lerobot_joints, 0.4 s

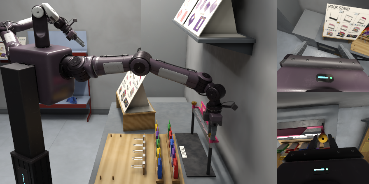R joints -54 111 -22 33 -32 66 139, 258 -830 223, -1 0 -100, -85 -52 0, 37. L joints 143 59 -122 97 -54 31 97, 587 221 511, 48 -50 -72, -72 -69 0, 110. Torso joints 850. Base. Camera -864 -1111 827, 81 48 -33, 51 -86 0
{"right_j1.pos": -53.7, "right_j2.pos": 110.5, "right_j3.pos": -22.2, "right_j4.pos": 32.8, "right_j5.pos": -31.5, "right_j6.pos": 66.2, "right_j7.pos": 138.6, "right_grip.pos": 33, "left_j1.pos": 143.4, "left_j2.pos": 58.6, "left_j3.pos": -121.5, "left_j4.pos": 96.6, "left_j5.pos": -53.7, "left_j6.pos": 31.5, "left_j7.pos": 96.8, "left_grip.pos": 100, "t1.pos": 850.0, "forward.pos": 0.0, "left.pos": 0.0, "turn_left.pos": 0.0}

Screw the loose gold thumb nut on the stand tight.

{"right_j1.pos": -50.3, "right_j2.pos": 111.3, "right_j3.pos": -28.8, "right_j4.pos": 35.4, "right_j5.pos": -22.4, "right_j6.pos": 66.7, "right_j7.pos": 117.9, "right_grip.pos": 33, "left_j1.pos": 143.5, "left_j2.pos": 58.6, "left_j3.pos": -121.5, "left_j4.pos": 96.6, "left_j5.pos": -53.7, "left_j6.pos": 31.5, "left_j7.pos": 96.8, "left_grip.pos": 100, "t1.pos": 850.0, "forward.pos": 0.2, "left.pos": 0.1, "turn_left.pos": 0.0}
